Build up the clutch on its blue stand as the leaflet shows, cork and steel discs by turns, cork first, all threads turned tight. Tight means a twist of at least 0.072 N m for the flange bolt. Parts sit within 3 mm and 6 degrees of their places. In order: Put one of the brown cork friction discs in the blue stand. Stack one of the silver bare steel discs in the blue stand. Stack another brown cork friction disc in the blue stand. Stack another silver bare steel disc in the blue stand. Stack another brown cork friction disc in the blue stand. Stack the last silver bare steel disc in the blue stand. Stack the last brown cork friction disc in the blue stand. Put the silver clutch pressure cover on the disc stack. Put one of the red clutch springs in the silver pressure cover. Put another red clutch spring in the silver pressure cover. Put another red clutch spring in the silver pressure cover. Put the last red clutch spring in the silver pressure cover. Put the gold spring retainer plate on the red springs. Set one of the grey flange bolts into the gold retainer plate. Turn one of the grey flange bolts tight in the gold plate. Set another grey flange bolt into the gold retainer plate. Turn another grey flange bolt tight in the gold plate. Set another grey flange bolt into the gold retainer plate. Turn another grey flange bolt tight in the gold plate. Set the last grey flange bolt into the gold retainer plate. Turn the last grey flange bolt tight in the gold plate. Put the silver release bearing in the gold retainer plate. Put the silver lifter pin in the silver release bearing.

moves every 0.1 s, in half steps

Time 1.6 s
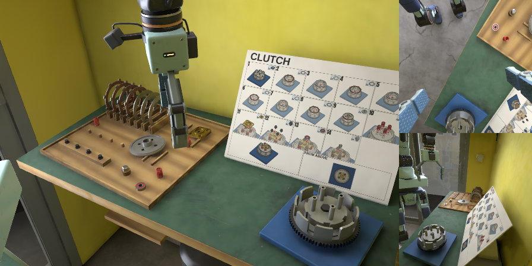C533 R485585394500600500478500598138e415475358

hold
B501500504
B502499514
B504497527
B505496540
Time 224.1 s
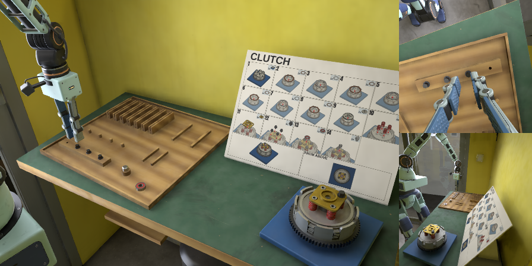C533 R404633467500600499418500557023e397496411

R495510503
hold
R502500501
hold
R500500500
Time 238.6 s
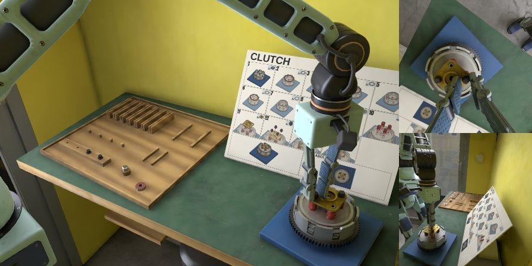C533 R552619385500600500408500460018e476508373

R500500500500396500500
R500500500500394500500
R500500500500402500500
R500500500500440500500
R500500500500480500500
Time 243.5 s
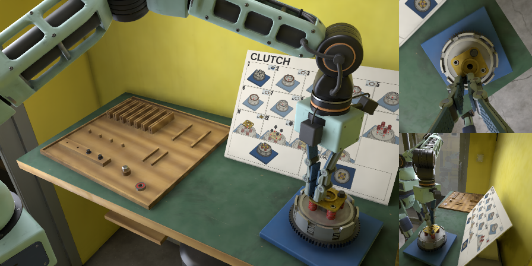C533 R552619385500600501557501418009e470524403

hold
hold
hold
R500500500500476500500
R500500500500432500500
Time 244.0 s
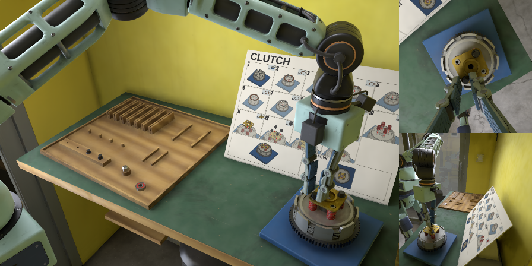C533 R552619385500600501568501427018e470524403

R500500500500404500500e501486488
R500500500500396500500
R500500500500394500500
R500500500500392500500
R501500498500396500500
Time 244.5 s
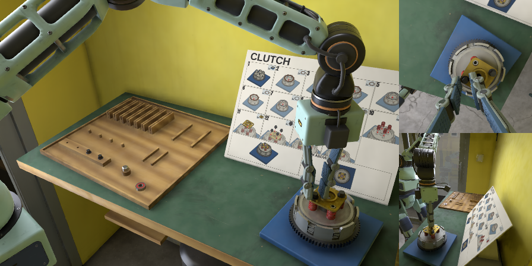C533 R552619385500600501599500517018e471519398

R500500500500394500500
R500500500500394500500e501484482
R500498500500394500500
R500500500500394500500
R500500500500394500500
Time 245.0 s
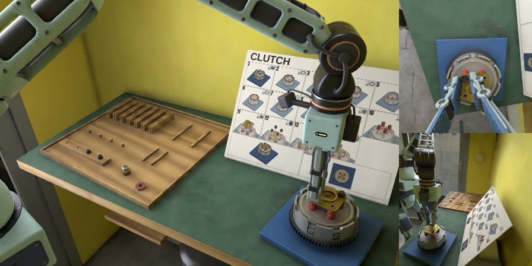C533 R552619385500600500538500593018e472514391

R500500500500394500500
R500500500500396500500
R500500500500396500500e503490476
R500500500500392500500
R500500500500394500500
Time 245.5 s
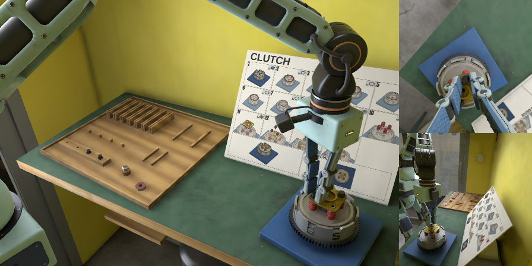C533 R552619385500600500442500581018e473511384

R500498500500394500500
R500500500500396500500
R500500500500396500500e505494476
R500500500500394500500
R500500500500394500500
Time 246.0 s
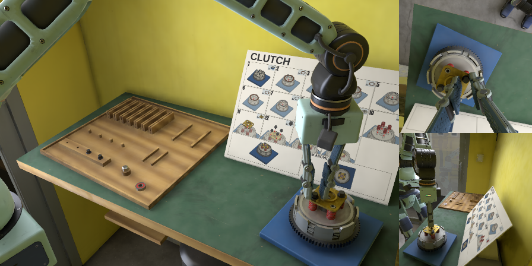C533 R552619385500600500400500494018e475508376

R500500500500396500500
R500500500500394500500
R500500500500394500500
R500500500500394500500
R500500500500418500500
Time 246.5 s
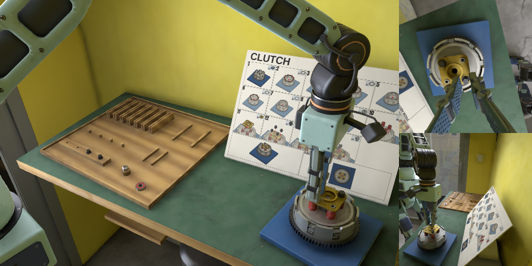C533 R552619385500600500449500414018e477508368

R500498500500460500500
hold
hold
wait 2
R500502500
Re500500508
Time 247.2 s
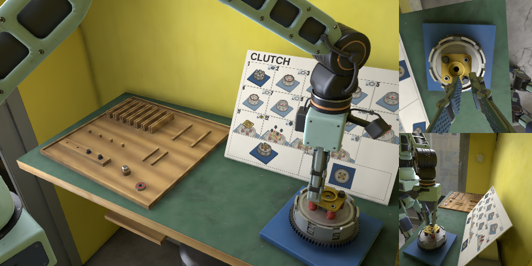C533 R552619385500600500457500410018e477508366

R500502500
hold
hold
hold
R500500500500500500488
hold
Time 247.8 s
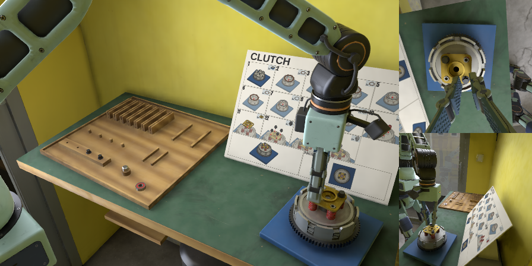C533 R552619385500600500457500410017e477507367

hold
hold
hold
hold
R500500500500524500500
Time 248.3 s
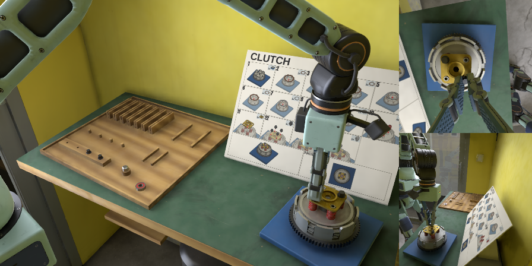C533 R552619385500600500455500411009e477508367

R500500500500566500500
R500500500500596500500
R500500500500606500500
R500500500500608500500
R502500501500606500500
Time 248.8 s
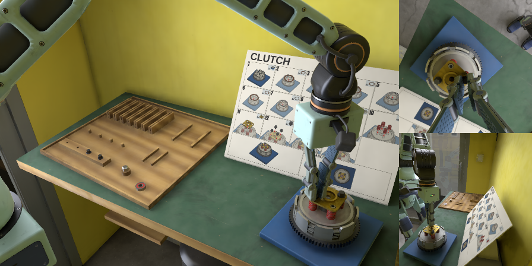C533 R552619385500600501402500482009e475508373

R502500501500606500500
R502500501500606500500e494508536
R502500501500608500500
R502500501498608499500
R502500501498608499500
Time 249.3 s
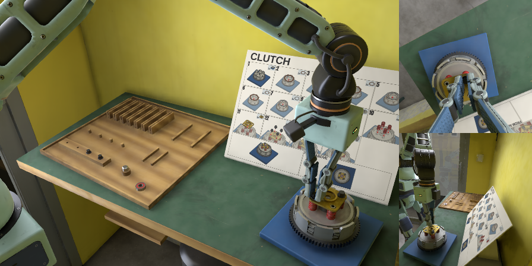C533 R552619385500600501425499566009e474510381

R502498501500608500500
R502498501500606500500
R502498501500606500500
R502498501500606500500
R502498501500608500500e495518532
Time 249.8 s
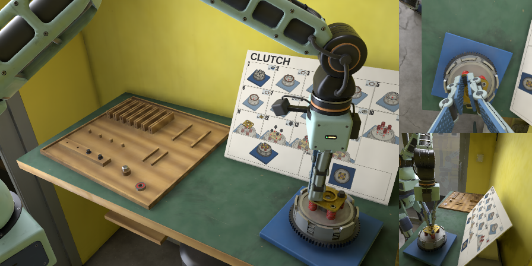C533 R552619385500600501517499599009e473513388

R502498501500608500500
R502498501498606499500
R502498499498608499500
R502498499498608499500
R502498499500606500500
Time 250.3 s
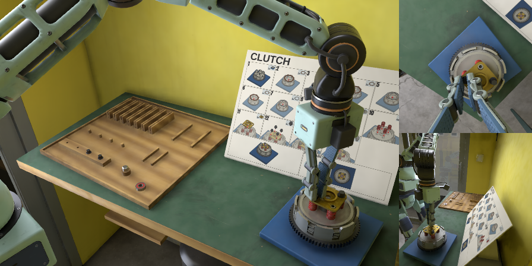C533 R552619385499600501596501528009e471518396

R502498499500606500500e492520527
R502498499498608499500
R502498501498606499500
R502498499498608499500
R502498499498608499500
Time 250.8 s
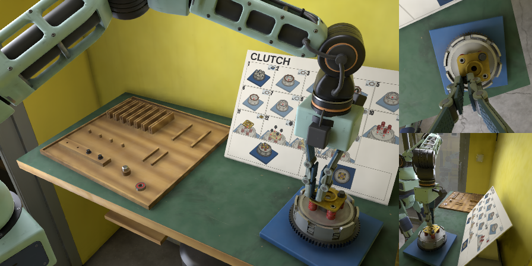C533 R552619385499600501574501432009e471523402

R502498499499582498500
R502498499499538498500
hold
R502498499500500500500
hold
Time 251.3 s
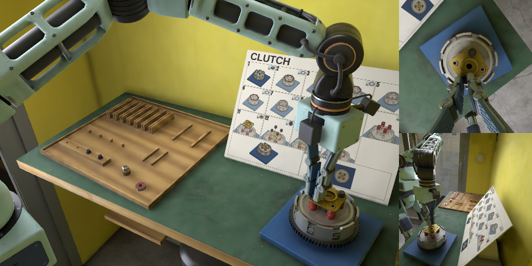C533 R552619385499600500552501415009e470525403

hold
R502498499500498500509
hold
R501498498
R498502499500500500500
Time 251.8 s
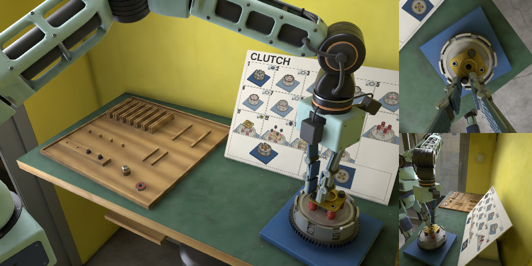C533 R553619385500600500553501415018e471525403

R498502501500476500500e497500503
R498500499500434500500
R500500500500404500500
R501500498500396500500
R500500500500396500500
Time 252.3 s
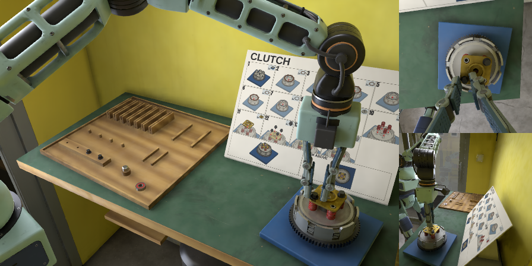C533 R553619385500600500596500472018e471522400

R498500499500394500500e501482482
R500500500500394500500
R500500500500394500500
R500500500500392500500
R500500500500394500500e504484478
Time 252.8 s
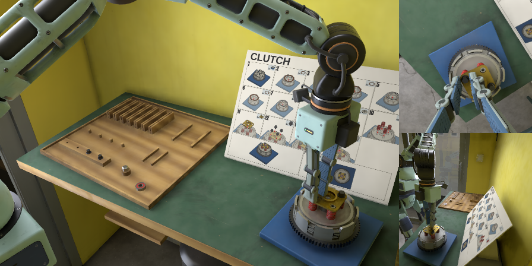C533 R552619385500600500581500559018e471516394

R500500500500396500500
R500500500500394500500
R500500500500392500500
R500500500500394500500
R500500500499394502500e503490476
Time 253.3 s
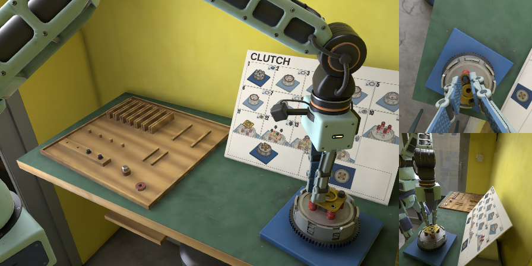C533 R552619385500600500484500599018e473512387

R500500500500394500500
R500500500500394500500
R500500500500394500500
R500500500500394500500
R500500500500394500500e505494476
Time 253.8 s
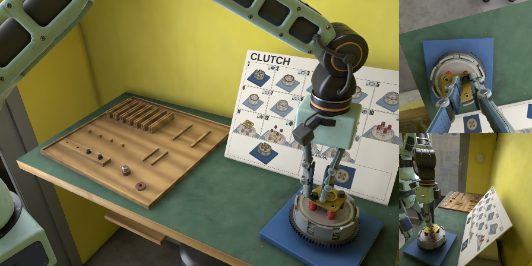C533 R552619385500600500408500539018e474509379

R500500500500394500500
R500500500500394500500
R500500500500394500500
R500500500500394500500
R500500500500394500500
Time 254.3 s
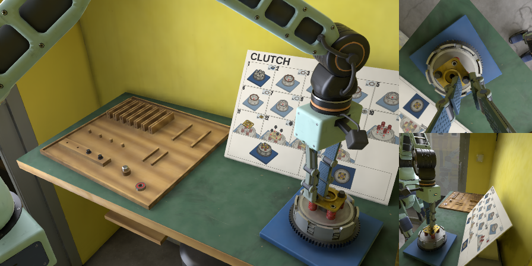C533 R552619385500600500418500443018e476508372

R500500500500396500500
R500500500500418500500
R500500500500460500500
hold
R500500500500500500500
hold
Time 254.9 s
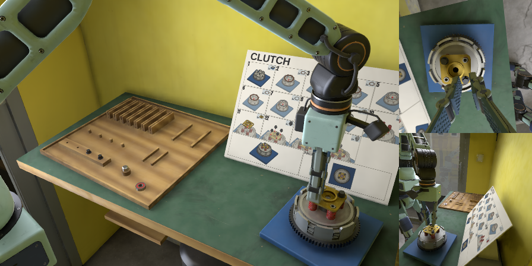C533 R552619385500600500453500412018e477508367

R500500500500500500488
hold
hold
hold
hold
hold
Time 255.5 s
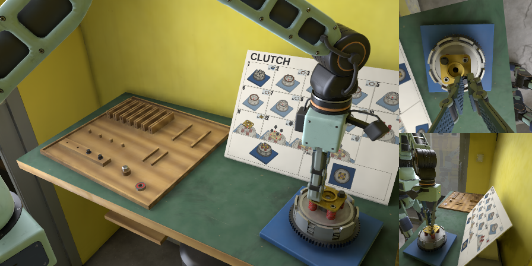C533 R552619385500600500453500412009e477508367

R500500500500526500504
R500500500500568500500e495500524
R500500500500596500500
R500500500500604500500
R500500500500606500500
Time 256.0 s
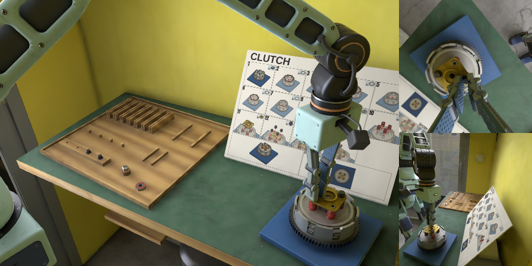C533 R552619385500600501409500458009e476508372

R500500500500606500500
R500500500500608500500
R502500501500606500500e494510536
R502500501499606502500
R502500501498606501500
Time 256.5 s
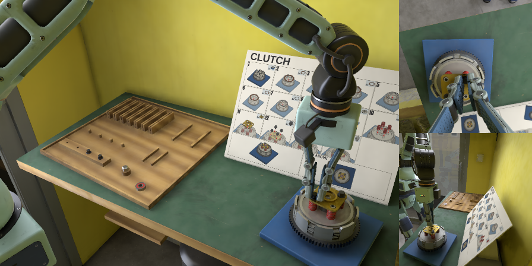C533 R552619385500600501416499554009e474510380

R502500501498608499500
R502500501501608498500
R502498501500606500500
R502498501500606500500
R502498499498606499500e492516533
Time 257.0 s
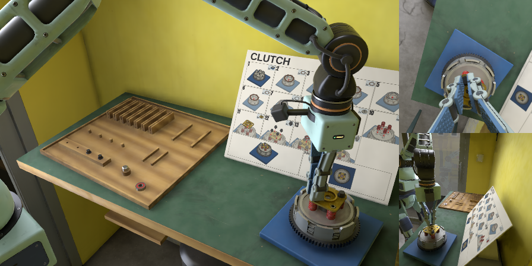C533 R552619385499600501503499600009e473512387

R502498499498606499500
R502498499498608499500
R502498499499606498500
R501498498499606498500
R501498498500608500500
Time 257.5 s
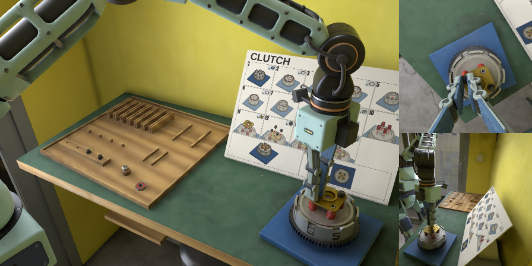C533 R552619385500600501586500551009e471517395

R501498498500608500500e496522528
R501498498498606499500
R501498498498606499500
R501498498500608500500
R501498498500608500500
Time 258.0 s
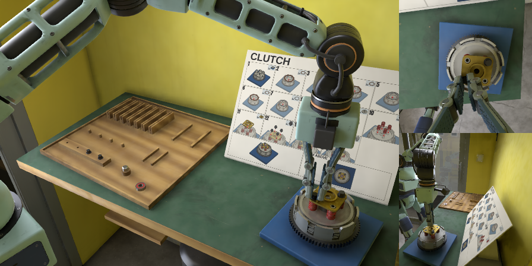C533 R552619385500600501589501454009e471522401

R501498498498608499500
R501498498498582499500e496520520
R500498500500538500500
R500498500500510500500
hold
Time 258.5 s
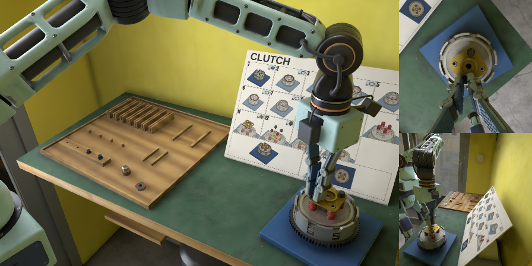C533 R552619385500600501548501413009e470526404

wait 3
R500496500
hold
hold
R500496500500500500510
R500496500500500500509
hold
hold
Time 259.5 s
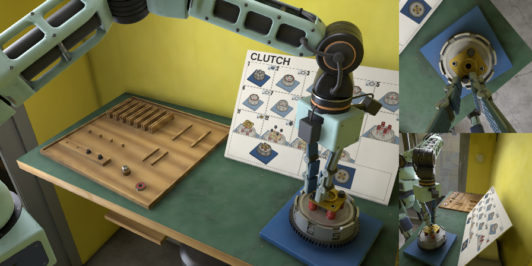C533 R552619385500600501548501413018e470526404

R498500499500476500500
R498500499500434500500
R501500498500404500500
R500502500500396500500
R500500500500394500500e501484484
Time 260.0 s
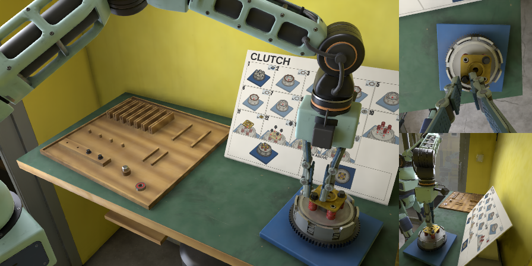C533 R552619385500600501594500467018e471521400

R500500500500392500500
R500500500500396500500
R500500500500396500500
R499498502500394500500
R500500500500394500500e504484480
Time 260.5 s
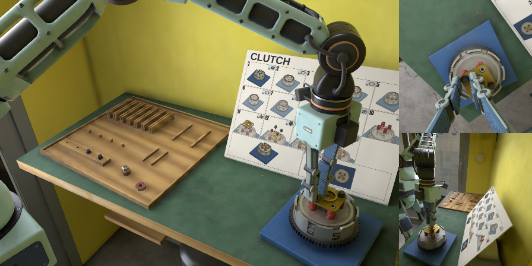C533 R552619385500600500578500562018e471516394

R500500500500396500500
R501500498500394500500
R500498500500394500500
R500500500500392500500
R500500500500394500500e505490476
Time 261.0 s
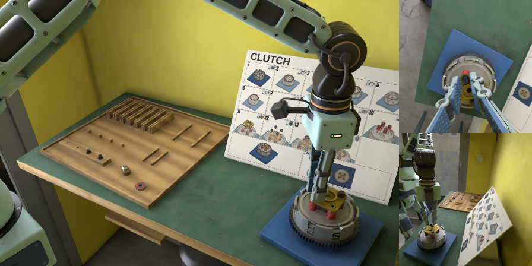C533 R552619385500600500489500599018e473512388

R500500500500394500500
R500500500500394500500
R500500500500396500500
R500500500500396500500
R500500500500394500500
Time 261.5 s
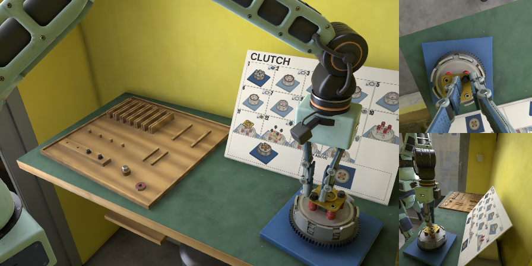C533 R552619385500600500410500544018e474509380

R500500500500396500500
R500500500500394500500e507496477
R500500500500392500500
R500500500500392500500
R500500500500394500500
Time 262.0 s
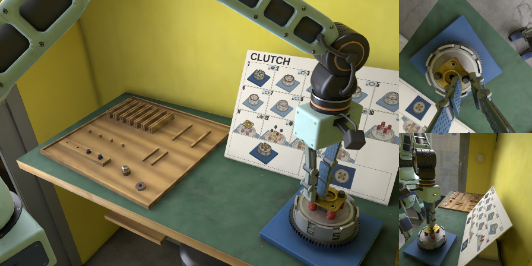C533 R552619385500600500415500447018e475508372

R500500500500396500500
R500500500500418500500
R500498500500460500500
hold
hold
hold
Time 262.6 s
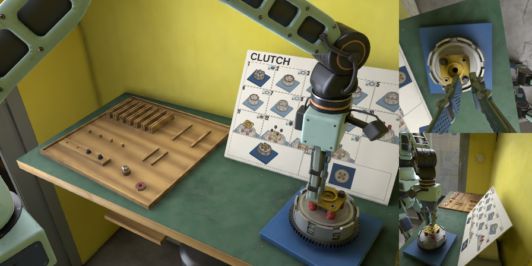C533 R552619385500600500449500414018e476507368

hold
R500502500
hold
R500502500
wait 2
R500500500500500500482
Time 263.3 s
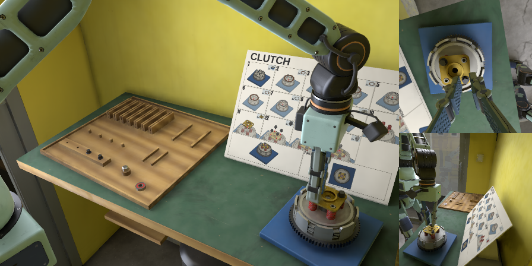C533 R552619385500600500448500414018e477507368

hold
hold
hold
hold
hold
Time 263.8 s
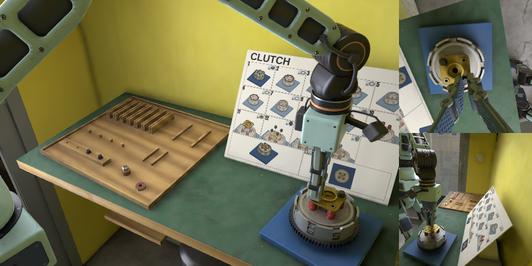C533 R552619385500600500448500414009e477507368

R500500500500508500500
R500500500500546500500
R500500500500586500500
R500500500500604500500e492504533
R500500500500608500500
